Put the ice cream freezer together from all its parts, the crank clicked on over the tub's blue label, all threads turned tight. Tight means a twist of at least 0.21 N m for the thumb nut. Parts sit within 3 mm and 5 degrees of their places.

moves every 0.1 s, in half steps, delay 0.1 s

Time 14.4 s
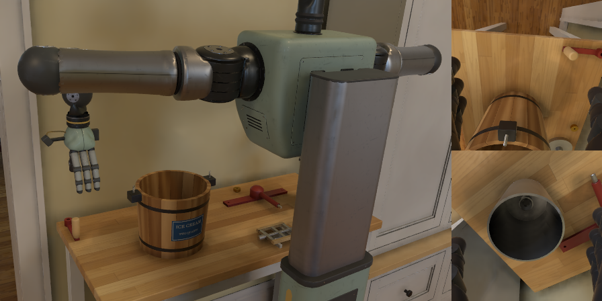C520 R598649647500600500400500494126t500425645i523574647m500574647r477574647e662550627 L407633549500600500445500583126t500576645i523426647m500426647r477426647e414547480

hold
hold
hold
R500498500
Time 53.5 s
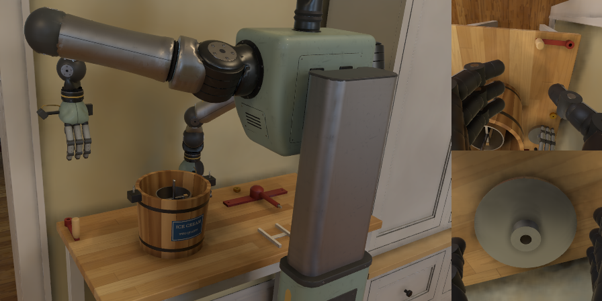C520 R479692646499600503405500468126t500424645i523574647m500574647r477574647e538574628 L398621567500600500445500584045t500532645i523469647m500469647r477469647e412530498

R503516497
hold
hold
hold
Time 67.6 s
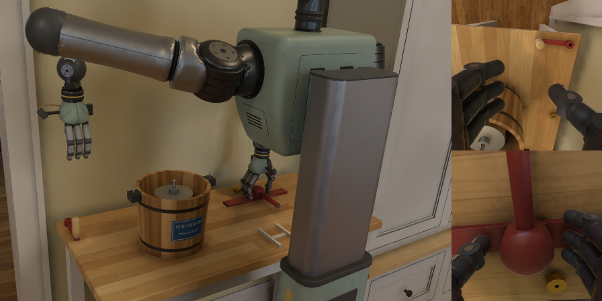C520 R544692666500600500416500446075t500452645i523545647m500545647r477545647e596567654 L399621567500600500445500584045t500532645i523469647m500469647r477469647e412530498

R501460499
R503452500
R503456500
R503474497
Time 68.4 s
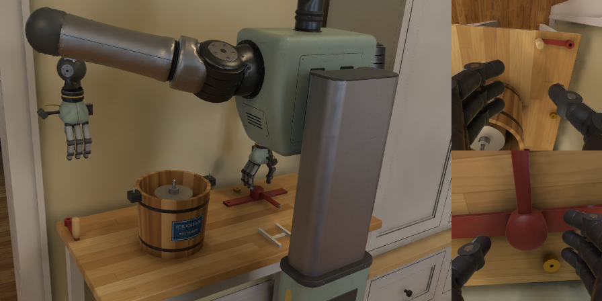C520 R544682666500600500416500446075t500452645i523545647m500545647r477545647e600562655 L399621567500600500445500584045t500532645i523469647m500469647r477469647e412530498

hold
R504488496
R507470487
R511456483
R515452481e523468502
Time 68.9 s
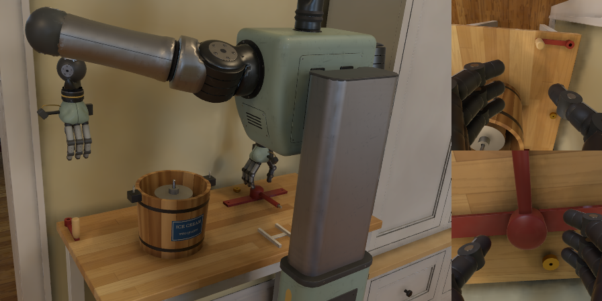C520 R545679664500600500416500446075t500452645i523545647m500545647r477545647e602560655 L399621567500600500445500584045t500532645i523469647m500469647r477469647e412530498

R512464484
R507480493
hold
hold
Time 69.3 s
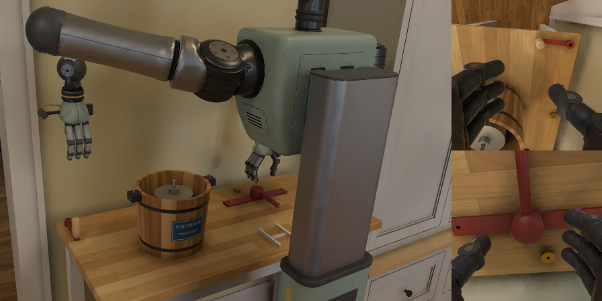C520 R547672662500600501416500446075t500452645i523545647m500545647r477545647e606555655 L399621567500600500445500584045t500532645i523469647m500469647r477469647e412530498

hold
R497512503 Le500510506
R495528509
R492542512
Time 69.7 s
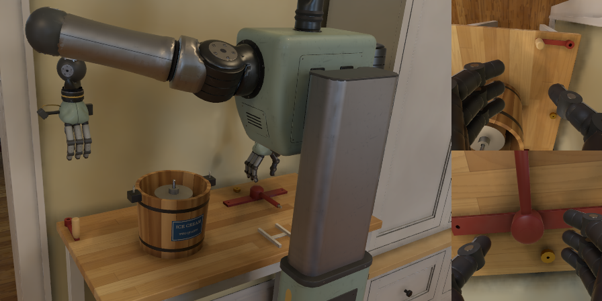C520 R546673662500600500416500446075t500452645i523545647m500545647r477545647e605556655 L399621567500600500445500584045t500532645i523469647m500469647r477469647e412531498

R491546516
R495550512
R497550506
R499544501
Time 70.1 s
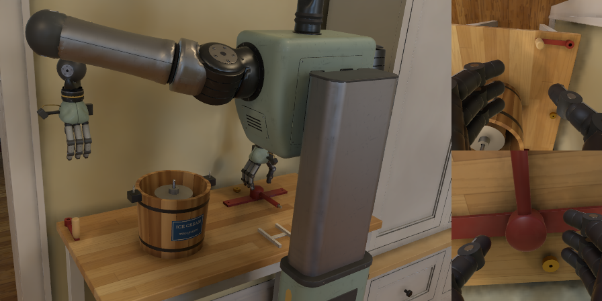C520 R544683665500600500416500446075t500452645i523545647m500545647r477545647e600563655 L399621567500600500445500584045t500532645i523469647m500469647r477469647e412531497

R501536501
R501526499
R501516499
hold
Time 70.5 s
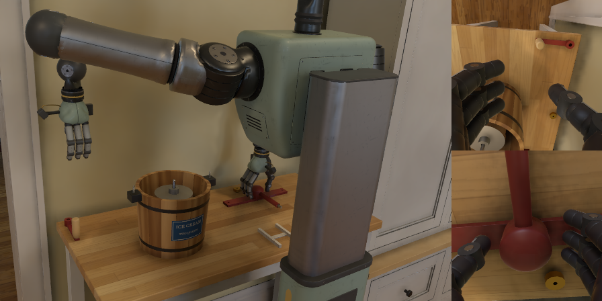C520 R544691666500600500416500446075t500452645i523545647m500545647r477545647e597568654 L399621567500600500445500584045t500532645i523469647m500469647r477469647e412531497

R503500500
hold
hold
R501478499
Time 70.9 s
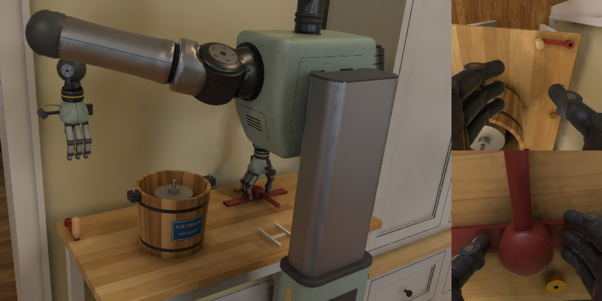C520 R544692666500600500416500446075t500452645i523545647m500545647r477545647e597569654 L399621567500600500445500584045t500532645i523469647m500469647r477469647e412531497

R501460499e506472505
R501452499
R503458497
R503472500
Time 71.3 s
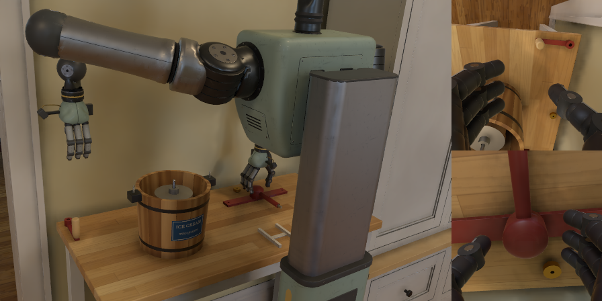C520 R544685665500600501416500446075t500452645i523545647m500545647r477545647e599564655 L399621567500600500445500584045t500532645i523469647m500469647r477469647e412531497

R503488500
hold
hold
R507480493
R512458484
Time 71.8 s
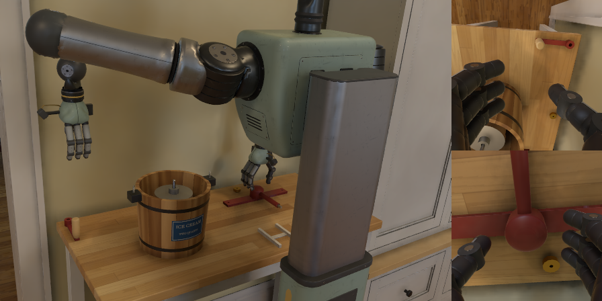C520 R544682666500600500416500446075t500452645i523545647m500545647r477545647e600562655 L399621567500600500445500584045t500532645i523469647m500469647r477469647e412531497

R513450483
R513454483
R510470490
hold
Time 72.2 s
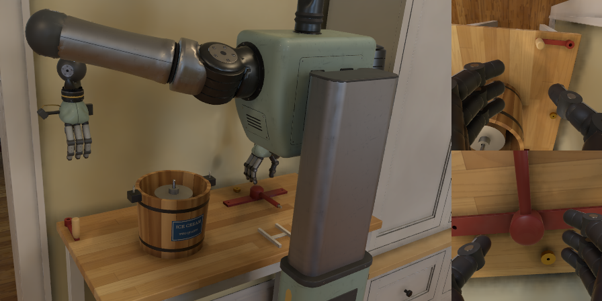C520 R546673662500600501416500446075t500452645i523545647m500545647r477545647e606557655 L399621567500600500445500584045t500532645i523469647m500469647r477469647e412531497

hold
R501500499
R501502499
R500512503
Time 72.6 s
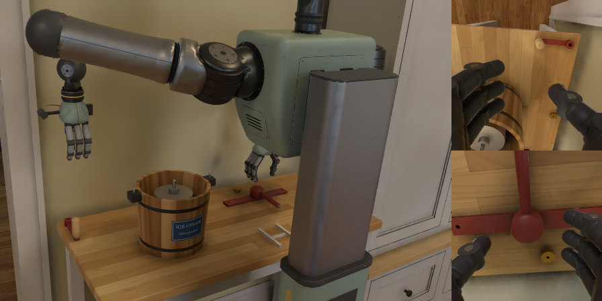C520 R546672662500600500416500446075t500452645i523545647m500545647r477545647e606557655 L399621567500600500445500584045t500532645i523469647m500469647r477469647e412531498

R497526509
R493540513e469518501
R489548515
R492548512
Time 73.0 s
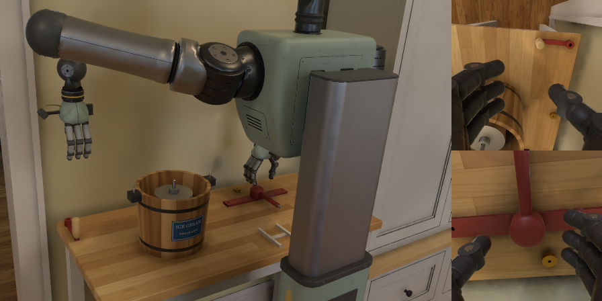C520 R546678663500600500416500446075t500452645i523545647m500545647r477545647e603559655 L399621567500600500445500584045t500532645i523469647m500469647r477469647e412531497

R499546504
R501542501
R503538500
R501526499
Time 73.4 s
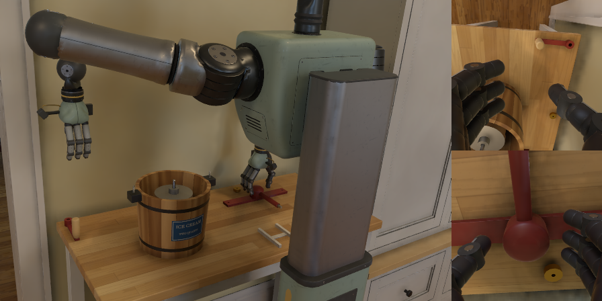C520 R544688665500600500416500446075t500452645i523545647m500545647r477545647e598566655 L399621567500600500445500584045t500532645i523469647m500469647r477469647e412532497

R501516499
hold
hold
hold
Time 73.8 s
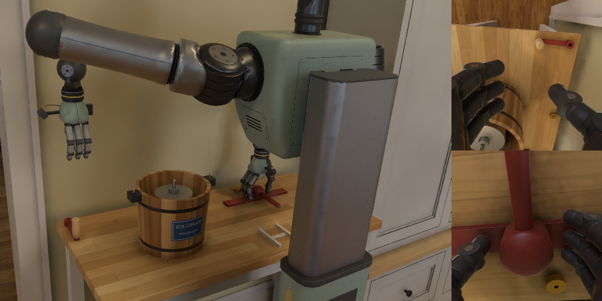C520 R544692666500600500416500446075t500452645i523545647m500545647r477545647e597568654 L399621567500600500445500584045t500532645i523469647m500469647r477469647e412532497

R504480498
R504460498
R503452500
R501456499
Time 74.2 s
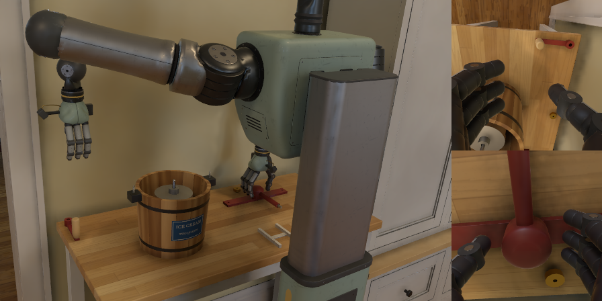C520 R544688665500600500416500446075t500452645i523545647m500545647r477545647e599566655 L399621567500600500445500584045t500532645i523469647m500469647r477469647e412532497

R500472500
R500488500
hold
hold
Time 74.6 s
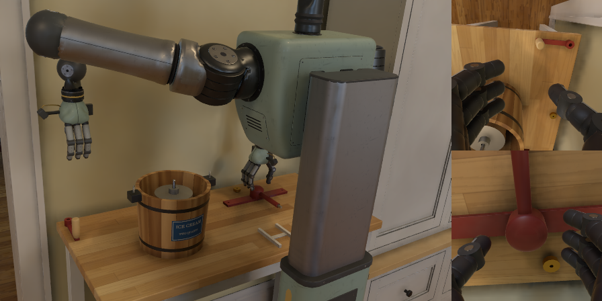C520 R544682665500600500416500446075t500452645i523545647m500545647r477545647e601563655 L399621567500600500445500584045t500532645i523469647m500469647r477469647e412532497

R508480491e500484503
R512460484
R513450483
R513456483
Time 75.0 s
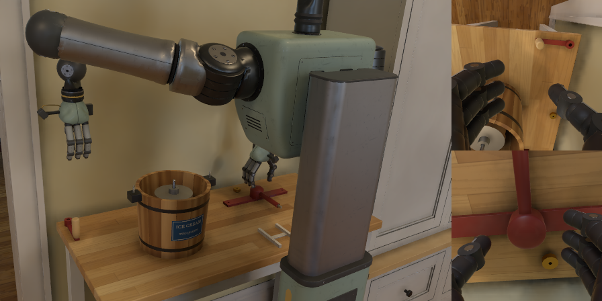C520 R545678664500600500416500446075t500452645i523545647m500545647r477545647e603559655 L399621567500600500445500584045t500532645i523469647m500469647r477469647e412532497

R507472490
R503490497
hold
hold
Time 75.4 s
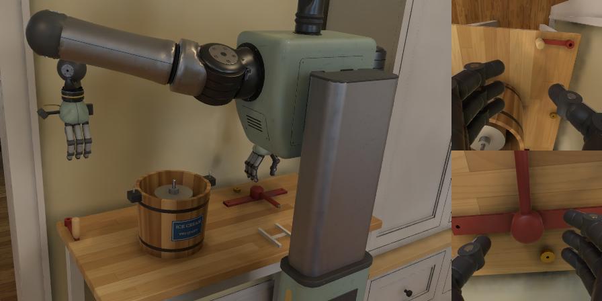C520 R547672662500600501416500446075t500452645i523545647m500545647r477545647e606556655 L399621567500600500445500584045t500532645i523469647m500469647r477469647e412532497

hold
hold
hold
R503500497
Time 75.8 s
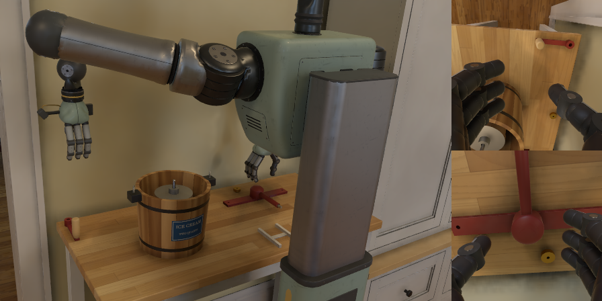C520 R547672662500600500416500446075t500452645i523545647m500545647r477545647e606556655 L399621567500600500445500584045t500532645i523469647m500469647r477469647e412532497

hold
hold
hold
R499512504
R495526509
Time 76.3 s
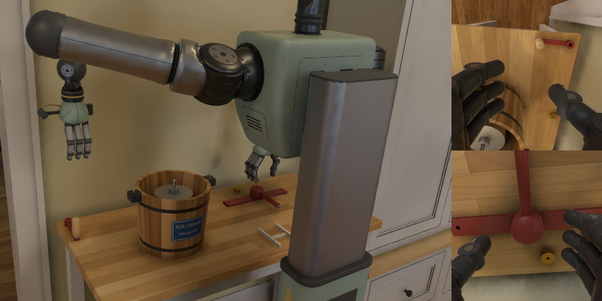C520 R547672662500600500416500446075t500452645i523545647m500545647r477545647e606556655 L399621567500600500445500584045t500532645i523469647m500469647r477469647e412532497

R491538513
R491546516
R495548512
R497546506
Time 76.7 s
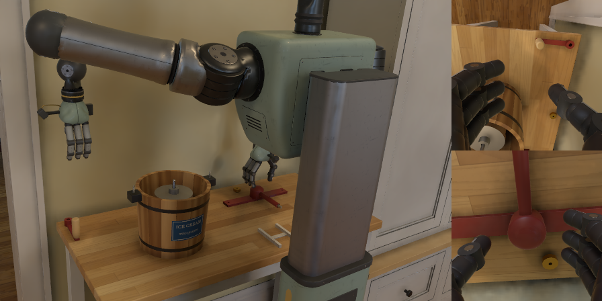C520 R545680665500600500416500446075t500452645i523545647m500545647r477545647e602561655 L399621567500600500445500584045t500532645i523469647m500469647r477469647e412532497

R499542501
R501538499
R501526499
R501516499
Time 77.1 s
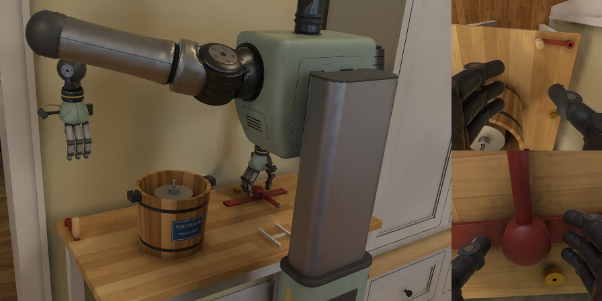C520 R544690665500600500416500446075t500452645i523545647m500545647r477545647e598567654 L399621567500600500445500584045t500532645i523469647m500469647r477469647e412532497

hold
R503500500
Re492496500
hold
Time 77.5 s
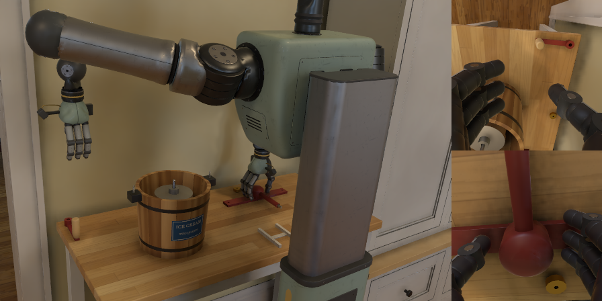C520 R544692665500600500416500446075t500452645i523545647m500545647r477545647e597569654 L399621567500600500445500584045t500532645i523469647m500469647r477469647e412532497

hold
R503480497
R501460499
R503452500
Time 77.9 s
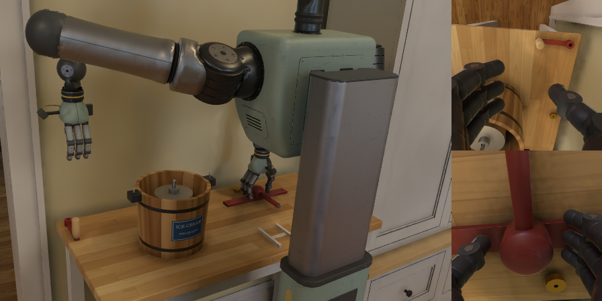C520 R544691665500600500416500446075t500452645i523545647m500545647r477545647e598567654 L399621567500600500445500584045t500532645i523469647m500469647r477469647e412531497

R504456498
R503472500
hold
hold
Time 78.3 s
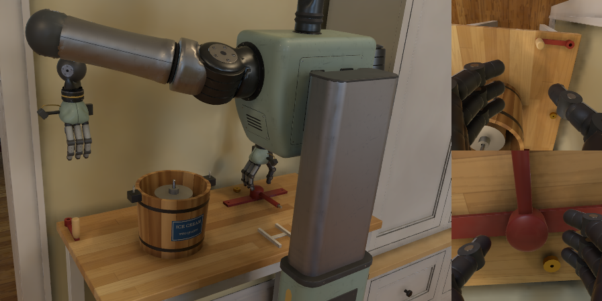C520 R544682666500600501416500446075t500452645i523545647m500545647r477545647e601562655 L399621567500600500445500584045t500532645i523469647m500469647r477469647e412531497

hold
hold
R503516497
R501532496
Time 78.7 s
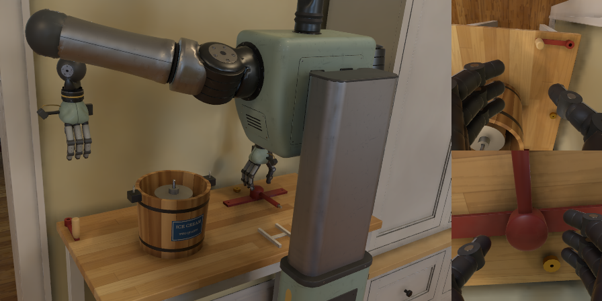C520 R544682666500600500416500446075t500452645i523545647m500545647r477545647e601562655 L399621567500600500445500584045t500532645i523469647m500469647r477469647e412531497

R501536499
R501532501
R501526499
R501518499
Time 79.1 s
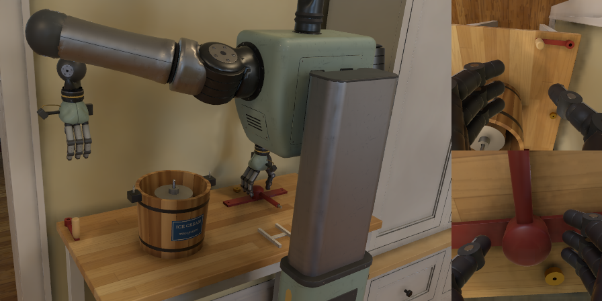C520 R544690666500600500416500446075t500452645i523545647m500545647r477545647e598567654 L399621567500600500445500584045t500532645i523469647m500469647r477469647e412531497

R503508500
hold
R501498499
Re490496502
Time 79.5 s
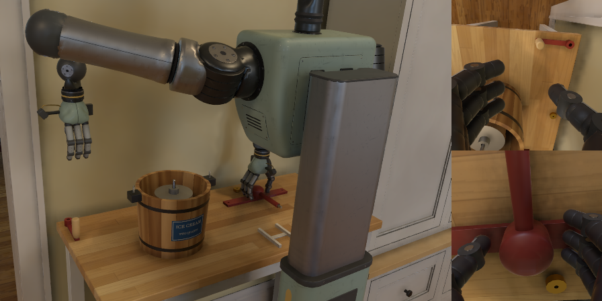C520 R544692665500600500416500446075t500452645i523545647m500545647r477545647e597569654 L399621567500600500445500584045t500532645i523469647m500469647r477469647e412531497

hold
hold
Rt500501500i500498500m500499500r500499500
Rt500505500i500495500m500496500r500496500
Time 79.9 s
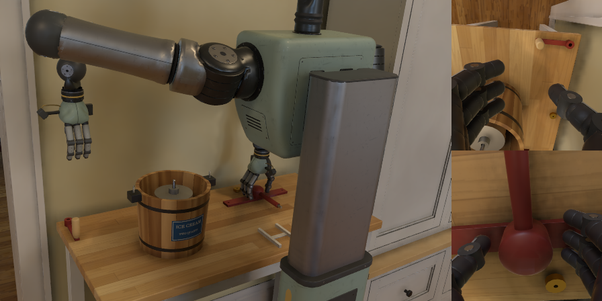C520 R544692666500600500416500446075t500452645i523545647m500545647r477545647e597568654 L399621567500600500445500584045t500532645i523469647m500469647r477469647e412531497

hold
Ri500495500m500496500r500496500
Rt500504500i500495500m500495500r500495500
Rt500504500i500495500m500495500r500495500
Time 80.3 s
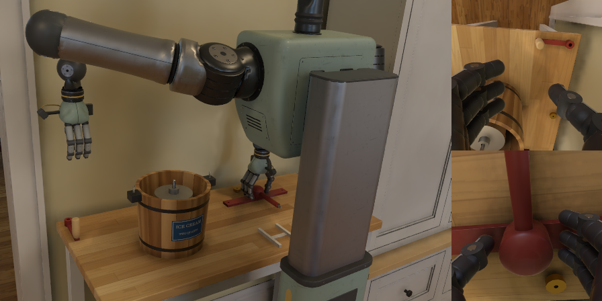C520 R544692665500600500416500446067t500457645i523540647m500541647r477541647e597568654 L399621567500600500445500584045t500532645i523469647m500469647r477469647e412531497

Rt500505500i500495500m500495500r500495500
Rt500505500i500495500m500495500r500495500
Rt500505500i500495500m500495500r500495500
Rt500505500i500495500m500495500r500494500
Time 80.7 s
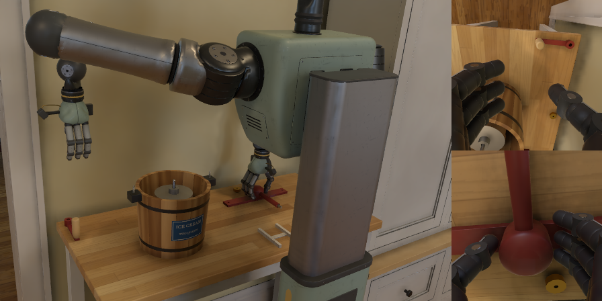C520 R544692665500600500416500446056t500461645i523534647m500536647r477535647e597568654 L399621567500600500445500584045t500532645i523469647m500469647r477469647e412531497

Rt500505500i500495500m500495500r500494500
Rt500505500i500495500m500494500r500494500
Rt500501500i500494500m500494500r500494500
Ri500494500m500499500r500494500
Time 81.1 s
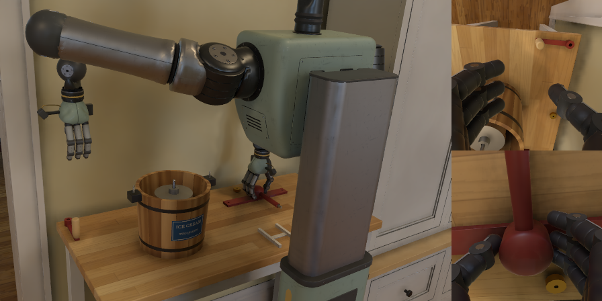C520 R544692665500600500416500446048t500465645i523528647m500531647r477529647e597568654 L399621567500600500445500584045t500532645i523469647m500469647r477469647e412531497

Ri500494499m500500499r500499499
Ri500494499
Ri500495500
Ri500496501
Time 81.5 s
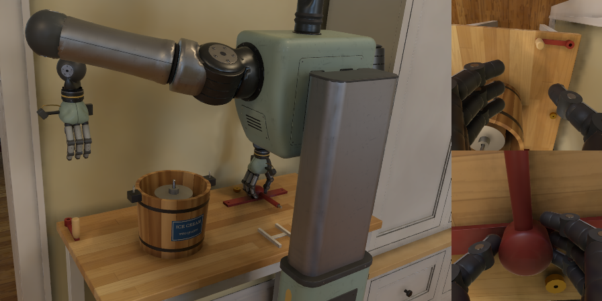C520 R544692665500600500416500446049t500464646i523521646m500531647r477528647e597568654 L399621567500600500445500584045t500532645i523469647m500469647r477469647e412531497

Ri500496500
Ri500495500
Ri500494500
Ri500495500
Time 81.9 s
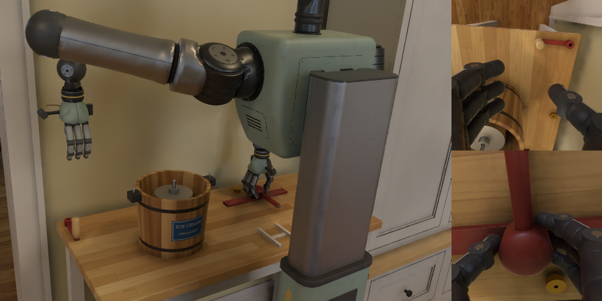C520 R544692665500600500416500446050t500464645i523516647m500532647r477528646e597568654 L399621567500600500445500584045t500532645i523469647m500469647r477469647e412531497

Ri500495500
Ri500497500
Rt500511498i500495498m500495499r500495499
Rt500521494i500491496m500490498r500490498
R503496500t500528491i500487494m500486497r500486497
R501482499i500487494
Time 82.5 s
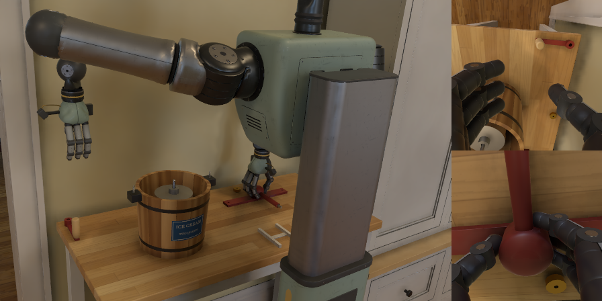C520 R544692665500600500416500446046t500467645i523513647m500530646r477527646e597568654 L399621567500600500445500584045t500532645i523469647m500469647r477469647e412531497

R501464499i500485494m500485497r500486497
R500438500r500485496
R500410497
R495388490
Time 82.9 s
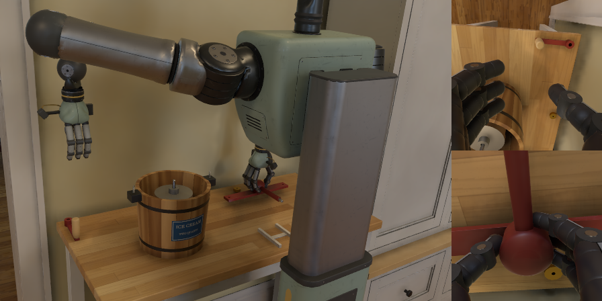C520 R544684665500600500416500446045t500467645i523512647m500530647r477527647e599564655 L399621567500600500445500584045t500532645i523469647m500469647r477469647e412531497

R488378483e513436507
R478374471e504430504
R467382459
R454392444
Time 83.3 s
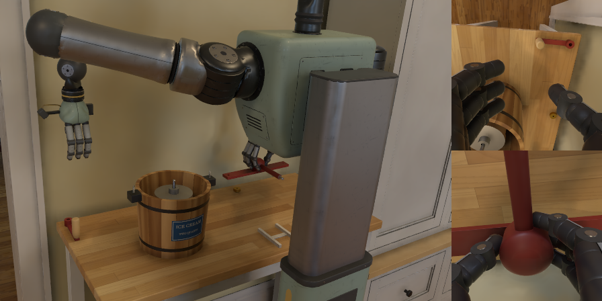C520 R541659661499600501416500446045t500467645i523512647m500530647r477527647e604551656 L399621567500600500445500584045t500532645i523469647m500469647r477469647e412531497

R444406431
R433420419e431456498
R429438415e413448493
R426452409499498499500e406460489
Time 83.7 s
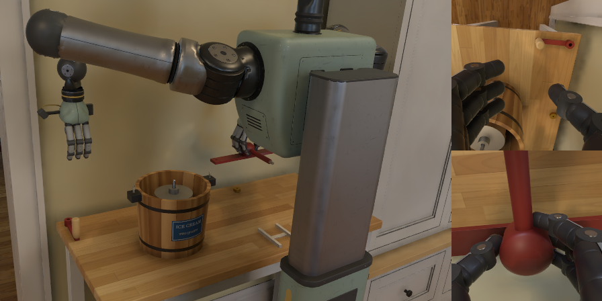C520 R527641646500600501416500446045t500467645i523512647m500530647r477527647e596541656 L399621567500600500445500584045t500532645i523469647m500469647r477469647e412531497

R426460407e400462481
R426466407e397462473
R424468405e397472467
R426470407499500501500e401488463
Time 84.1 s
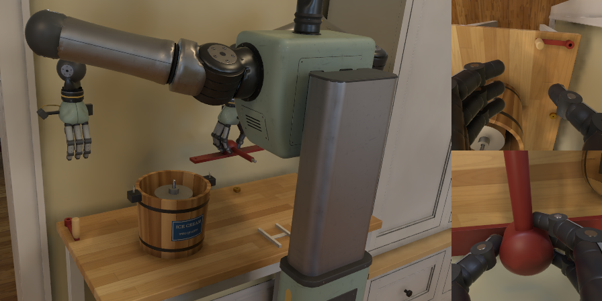C520 R510634626501600501416501446045t500467645i523512647m500530647r477527647e574532652 L398621567500600500445500584045t500532645i523469647m500469647r477469647e412532497

R423468404e402474453
R427470405e403464440
R426470407e408476437
R426472404e411492434
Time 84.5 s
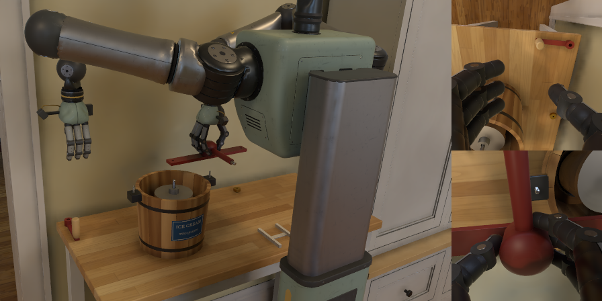C520 R493628606500600500416501446045t500467645i523512647m500530647r477527647e553527642 L398621567500600500445500584045t500532645i523469647m500469647r477469647e412531497

R426478404e414500428
R423490404e415508421
R429504412e423516421
R452524437e445526441
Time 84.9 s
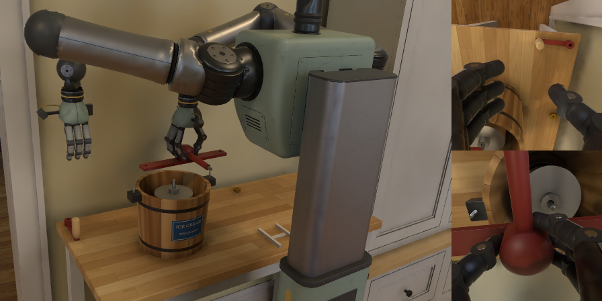C520 R475626585500600500416500446045t500467645i523512647m500530647r477527647e534527626 L398621567500600500445500584045t500532645i523469647m500469647r477469647e412531498

R476540467499498501500e468532467
R497526492e487518488
R504504501
hold
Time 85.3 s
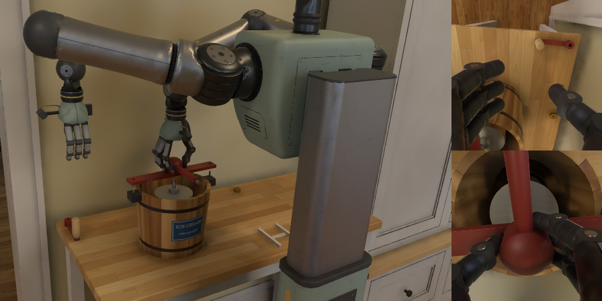C520 R470633579500600500416500445045t500467645i523512647m500530647r477527647e526532617 L398621567500600500445500584045t500532645i523469647m500469647r477469647e412531498

hold
R503494497500502503500
R503496497502502504500
R504500498
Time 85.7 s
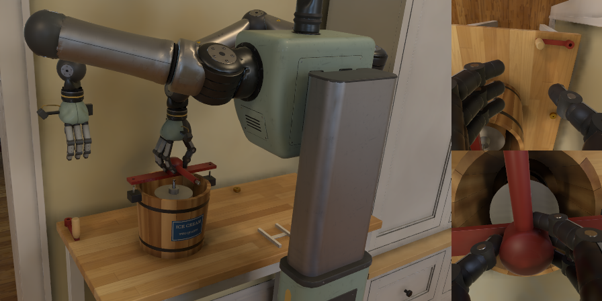C520 R470634579499600500416499446045t500467645i523512647m500530647r477527647e526532618 L398621567500600500445500584045t500532645i523469647m500469647r477469647e412531498

R506502500
R506504500
R504506498
R503510500
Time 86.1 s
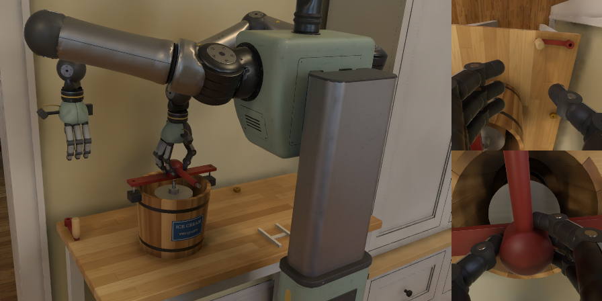C520 R470636579498600500416499446045t500467645i523512647m500530647r477527647e526533618 L399621567500600500445500584045t500532645i523469647m500469647r477469647e412531498

R503510500
R503504500
hold
R504494498
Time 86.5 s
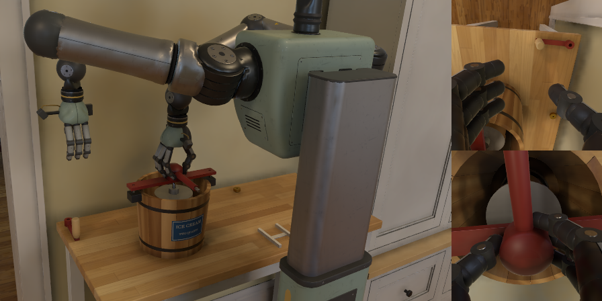C520 R470638579498600501416499446045t500467645i523512647m500530647r477527647e525535618 L398621567500600500445500584045t500532645i523469647m500469647r477469647e412531498

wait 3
R504500498500502500500
R504508498
R503512500500500500500
R503510500
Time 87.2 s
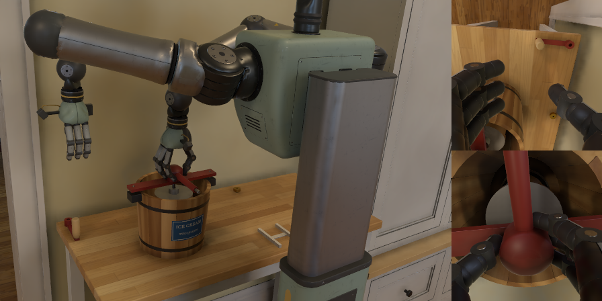C520 R470640579498600501416499446045t500467645i523512647m500530647r477527647e525536618 L398621567500600500445500584045t500532645i523469647m500469647r477469647e412531498

R504502498
R504496498
hold
hold
R503500500t500513497i500492497m500492498r500492498
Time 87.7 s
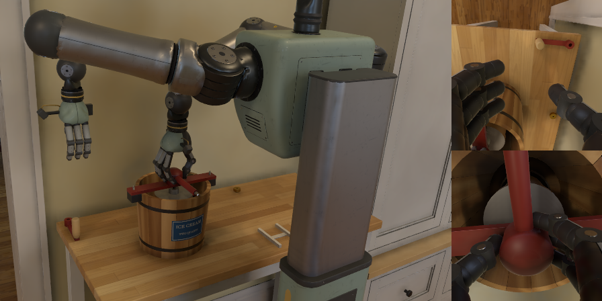C520 R470642579498600501416499446045t500467645i523512647m500530647r477527647e525537618 L399621567500600500445500584045t500532645i523469647m500469647r477469647e412531498

R503498500t500499500i500499500m500499500r500499500
Ri500501500m500501500r500501500
hold
Rt500501500i500501500m500501500r500501500
R504494498t500499500i500501500m500501500r500501500
R504474498t500496500i500505500m500505500r500505500
R504450498t500491500i500513499m500508500r500509500
